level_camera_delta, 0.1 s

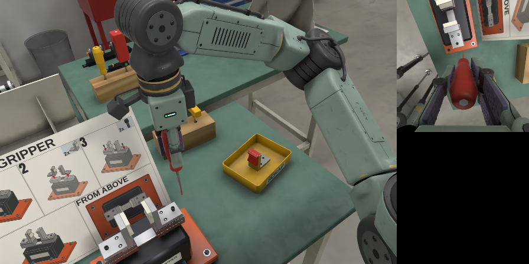R -76 395 386, 0 100 1, -31 -1 95, 27. Base. Camera 697, -5 67 74, 100 8 0

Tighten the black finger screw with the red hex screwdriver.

R502500488499493500492 B500500500
